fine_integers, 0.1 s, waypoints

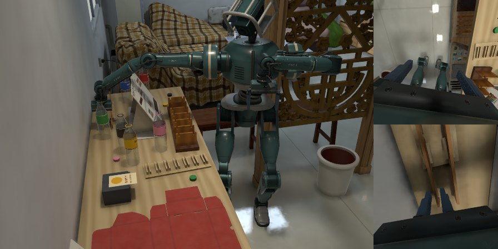R 125 -825 47, -5 -10 -99, -29 95 -8, 22. L 413 26 274, 0 0 -100, 0 -100 0, 110. Base. Camera 1843 -164 971, -87 -9 -48, -8 100 -4
12451,-82495,4742,4475,-30448,1366,2228,41320,2559,27360,31411,29,0,11000,0,0,0

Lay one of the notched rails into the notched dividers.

12460,-82475,4774,4479,-30451,1361,28,41308,2557,27339,31412,30,0,11000,-19,20,-7
